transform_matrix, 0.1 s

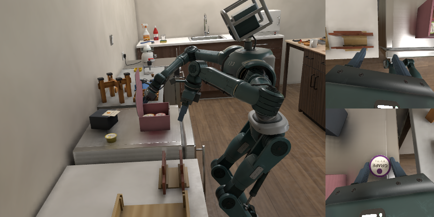R 627 -207 75, 63 13 -76, 19 -98 -1, 57. L 372 328 222, 33 -7 -94, -21 -98 0, 75. Base. Camera 378 1437 671, 6 -93 -35, -100 -4 -7
right matrix: 0.750 0.193 0.632 0.627 0.142 -0.981 0.131 -0.207 0.646 -0.008 -0.764 0.075; gripper: 0.057
left matrix: 0.920 -0.210 0.331 0.372 -0.199 -0.978 -0.069 0.328 0.338 -0.003 -0.941 0.222; gripper: 0.075
base: 0.000 0.000 0.000

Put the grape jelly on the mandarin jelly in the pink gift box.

right matrix: 0.751 0.189 0.633 0.620 0.139 -0.982 0.128 -0.208 0.646 -0.009 -0.764 0.092; gripper: 0.054
